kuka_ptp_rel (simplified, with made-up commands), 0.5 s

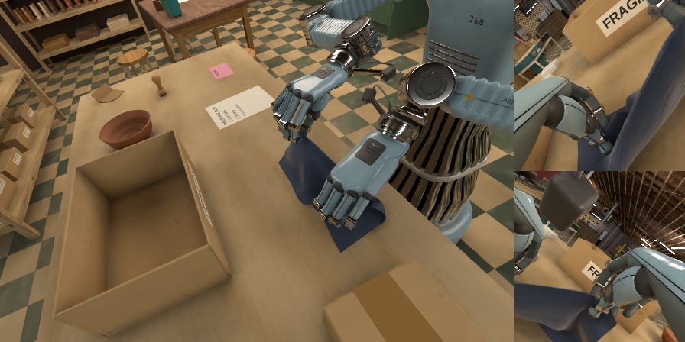R joints 74 32 -59 106 12 -73 69, 633 92 102, 34 10 -93, 89 27 36, 1, tips 17 79 126, 24 99 127, 6 94 127, -11 91 122, -28 95 106. L joints 53 60 -34 106 40 -81 57, 625 247 27, -9 -2 -100, -97 -21 9, 25, tips 16 -68 127, 25 -109 127, 6 -110 128, -11 -111 122, -28 -113 106. Torso joints 340. Camera 828 496 481, -14 -68 -72, -91 38 -18

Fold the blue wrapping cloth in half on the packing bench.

R: GRIP(0.1)
L: PTP_REL {A1 -0.21, A2 -0.06, A3 -0.06, A4 -0.03, A5 -0.19, A6 0.20, A7 0.04}
L: GRIP(3.9)
L: SET_thumb({thumb_x 0.5, thumb_y -8.7, thumb_z -2.2})
L: SET_index({index_x 0.1, index_y 7.2, index_z 0.1})
L: SET_middle({middle_x 0.0, middle_y 7.4, middle_z 0.0})
L: SET_ring({ring_x 0.0, ring_y 7.4, ring_z 0.1})
L: SET_little({little_x 0.4, little_y 7.6, little_z 0.0})
